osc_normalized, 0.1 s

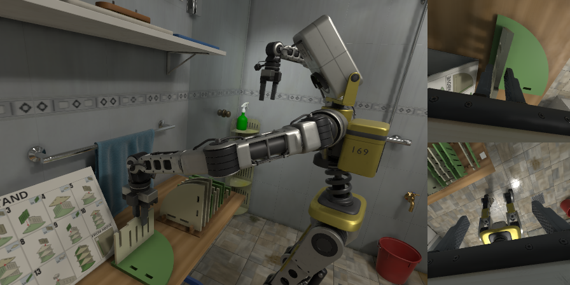R 348 -77 520, 0 0 -100, 0 -100 0, 110. L 468 528 109, -1 0 -100, -98 -20 1, 21. Base. Camera -108 928 602, 57 -77 -28, -79 -61 8

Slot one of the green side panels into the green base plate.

[0.000, 0.000, 0.000, 0.000, 0.000, 0.000, -1.00, 0.003, -0.006, 0.098, 0.000, 0.000, 0.000, 0.61, 0.000, 0.000, 0.000]
